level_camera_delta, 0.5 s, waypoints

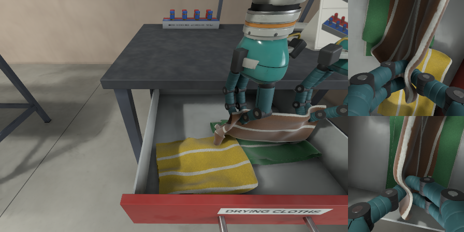R 286 200 230, -10 99 -4, -27 1 96, 0, tips 0 -7 146, 12 7 148, -12 12 145. L 138 198 224, 8 100 -1, 28 -3 -96, 0, tips 0 10 145, 12 -4 147, -12 -7 144. Base. Head 0 42. Camera 1041, 0 67 74, 100 0 0

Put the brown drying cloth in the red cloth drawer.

R499530471489500500500t500528481i500474486m500482491 L499529470489500500500t500472483i500523486m500516492 B500500500 E500499
